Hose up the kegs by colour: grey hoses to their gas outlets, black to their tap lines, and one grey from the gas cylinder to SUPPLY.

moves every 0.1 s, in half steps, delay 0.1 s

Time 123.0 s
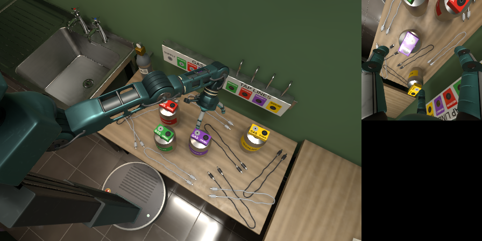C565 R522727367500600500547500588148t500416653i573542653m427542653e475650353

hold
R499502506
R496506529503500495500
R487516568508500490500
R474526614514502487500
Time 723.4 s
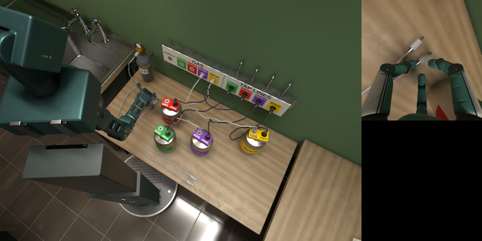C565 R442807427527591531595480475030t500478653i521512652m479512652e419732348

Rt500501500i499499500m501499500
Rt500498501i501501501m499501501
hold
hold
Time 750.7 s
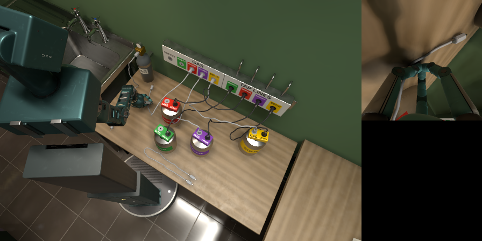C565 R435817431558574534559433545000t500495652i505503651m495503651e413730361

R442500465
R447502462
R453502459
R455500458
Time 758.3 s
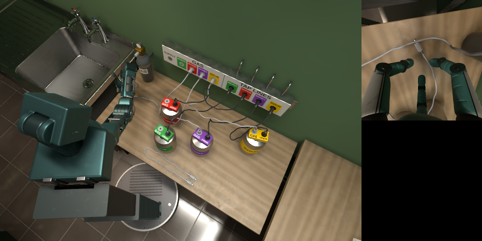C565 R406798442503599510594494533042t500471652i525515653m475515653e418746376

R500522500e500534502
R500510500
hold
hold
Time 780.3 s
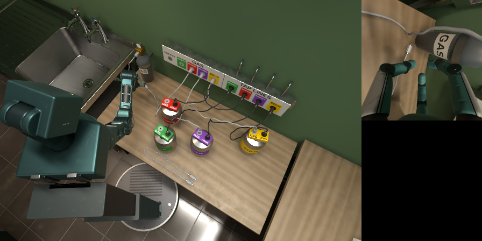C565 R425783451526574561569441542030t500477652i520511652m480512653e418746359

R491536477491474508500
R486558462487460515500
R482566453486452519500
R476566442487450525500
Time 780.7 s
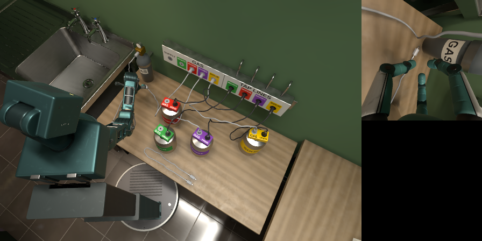C565 R423790447512579561564447556030t500477652i520511652m480512653e420747357

R471554441492452528500
R473538450495462527500
R481522465498474521500
R488510482500486510500
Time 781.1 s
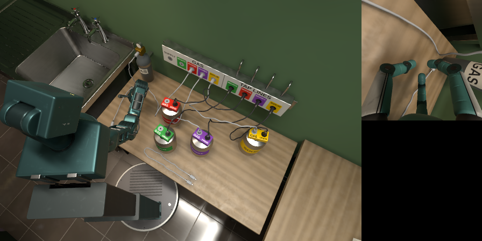C565 R417802435478581554550462578030t500477652i520511652m480512653e424749353

hold
hold
hold
B504500497
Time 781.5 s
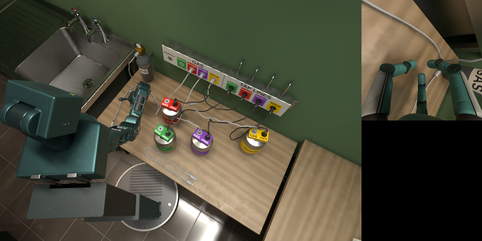C565 R415803433471580552547464581030t500477652i520511652m480512653e425749352

B516500489
B532499477
R502504508498500500500 B546499467
B553498463
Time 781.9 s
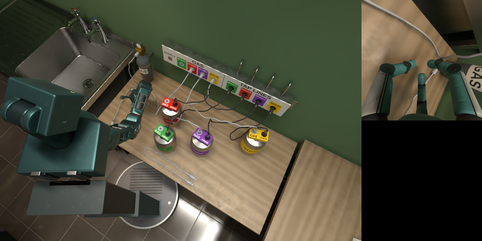C565 R419802437473580554549463579030t500477652i520511652m480512653e426749358

R504504507 B551498465
B542499471
B526500483
R496494491
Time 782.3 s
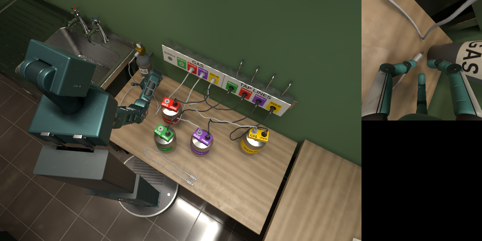C565 R435804460478581555557465574030t500477652i520511652m480512653e434749380

hold
hold
hold
hold
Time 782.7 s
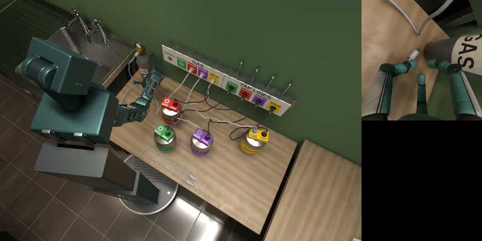C565 R436803459479580556558464573030t500477652i520511652m480512653e434749380

hold
hold
hold
R499510494495500503500
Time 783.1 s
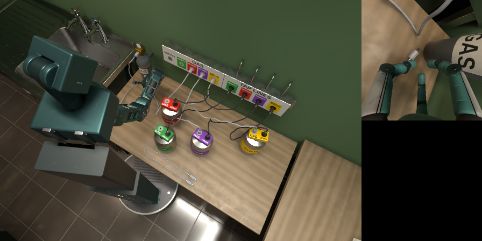C565 R436803460479581555558465574030t500477652i520511652m480512653e434749379

R499522494487500507500
R499522496487500505500
R500514498493500504500
R498506498496500501500
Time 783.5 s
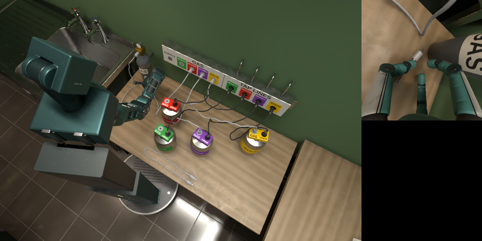C565 R435806459476583550559471576030t500477652i520511652m480512653e435747382

hold
hold
hold
hold
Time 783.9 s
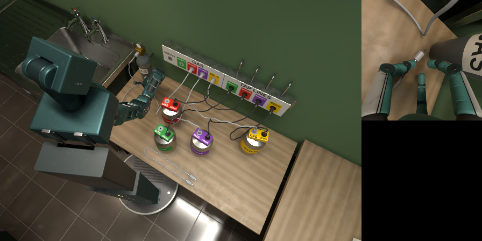C565 R435807459476584549559472576030t500477652i520511652m480512653e435747383

R491510506491496496500t500501500i498499499m503498499
R484520510484494493500t500505498i493496497m507496497
R478524513480494490500t500501500i498499500m502499499
R482526510482494491500t500504499i495497498m506497498
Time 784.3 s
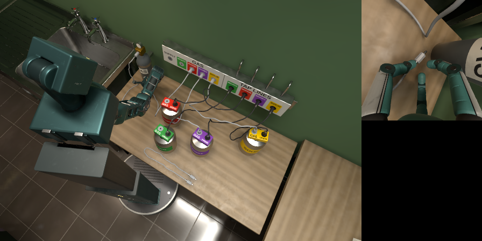C565 R434809460477587544556475579025t500478652i518510651m483510652e435745387

R489526506489496494500t500499501i501500501m500500501
R496528501i503502502m497502502
R500528500i504502502
R500522502
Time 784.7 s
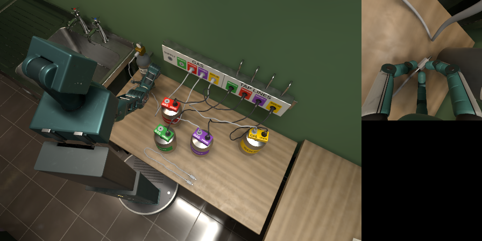C565 R431815461480591535553480582022t500479652i516509652m484509652e434740394

R496520501
R493518506i502501502
R492516510
R492516510i504502504
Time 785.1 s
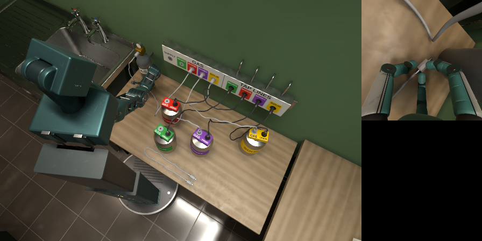C565 R431816461479591537553479582024t500479652i516509650m482511653e435738396

R493516506498500500500i506504505
R494516501500500502500t500502500i508505505m501499499
R496512501507500505500t500504500i501501500
R498510500516500509500
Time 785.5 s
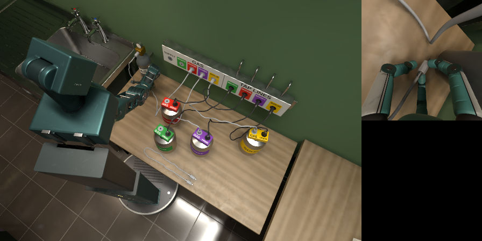C565 R430817463479590537553479582027t500480652i521512653m482510652e435737397

R500508498523500514500t500503501m499501501
R500508498528502517500t500502501m498501501
R502508498530502516500t500498501
R502508498529500514500t500501499i494497498m504498499
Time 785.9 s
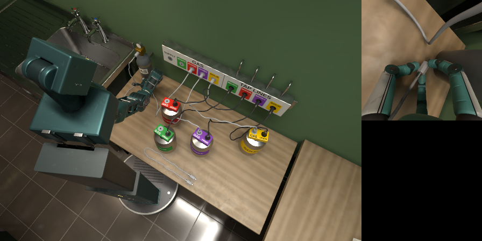C565 R429817463471582550556472578022t500486652i521512652m483510651e436743390

R502508498520500510500t500505497i489494495m508495496
Rt500508496i487492494m511494495
Ri491495496
Rt500508497m510494495
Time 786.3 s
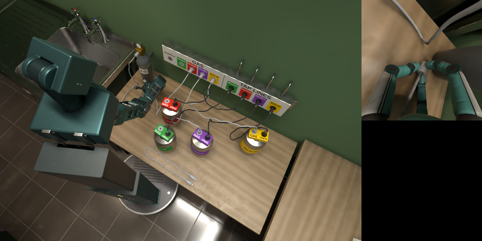C565 R430817463466572561558465574016t500487651i516509650m485508650e436746384

Rm510494495
R500502500t500512494i487493493m515491491
R500498500t500524484i471484479m530482477
R500492500t500536470i459476459m542475456
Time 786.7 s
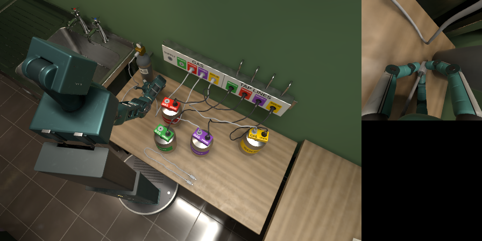C565 R430817463466572561558465574015t500487651i516509650m486508650e436746384

R500482500t500535471i460477460
R500474500t500530477i465480469m537478466
R500468500t500526482i469482475m533480472
R500472498m533480472
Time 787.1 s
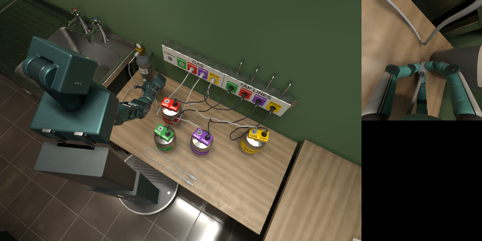C565 R430813463466572561558465574012t500489649i514508650m486508650e436747382

R500482500m533480472
Rm533479472
Rm533479472
Rm533479472
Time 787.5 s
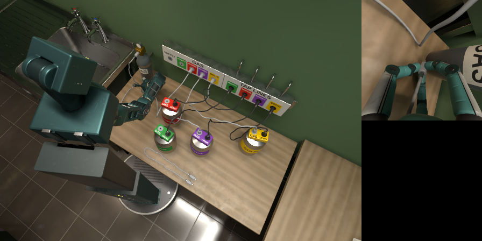C565 R430810463466572561558465574012t500489649i514508650m486508650e435748381

Rm533479472
R500492500t499526482m533479472e500492500
R500478500t499526482m533479471e500478500
R500460500t499526482m532479471e500464500
R500448498t499526482m532478471e500458498
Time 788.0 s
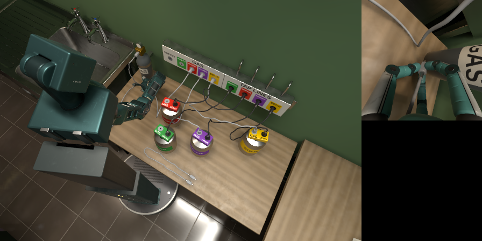C565 R430807463466572561558465574012t500489649i514508650m486508650e435746381

R500446498t499526482m532478471e500456498
R500450500t499526482m532478471e500456500
R500458500t499526482m532478471e500456502
R500458500t499526482m532478471e500456502
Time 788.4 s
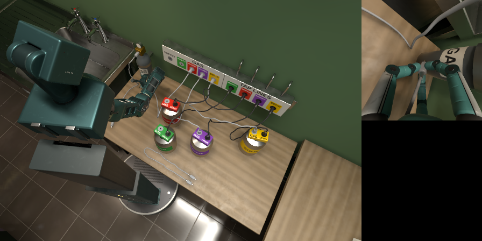C565 R430796463466572561558465574012t500489649i514508650m486508650e435737381

R500456500t499526482m532478471e500456500
R500456500t499526482i469483475m532478471e500456500
R500460498t499526482m532478471e500456502
R500468498t499526482i469483476m532478471e501454504
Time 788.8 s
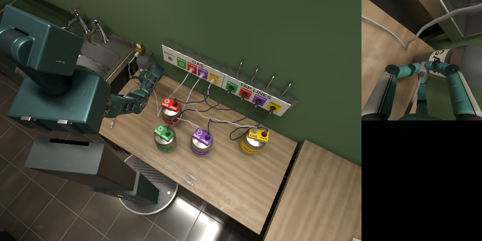C565 R430787463466572561558465574012t500489649i514508650m486508650e435728381

R500482500t499526482m532477471e501468504
Rt499526482m532477471
Rt499526482m532477471
Rt499526482i470483476m532477471
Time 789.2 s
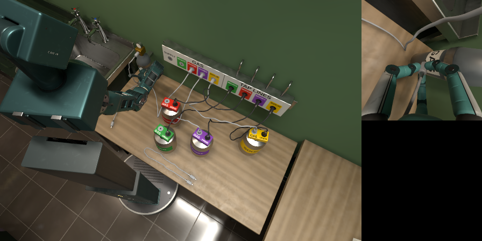C565 R430784463466572561558465574012t500489649i514508650m486508650e435722381

Rt499526482m532477471
Rt499526482m532477470
R509488494498508500500t499526482m532477470
R522474487498520500500t499526482m532477471
R533456473496532501500t499526482i470483477m532477470
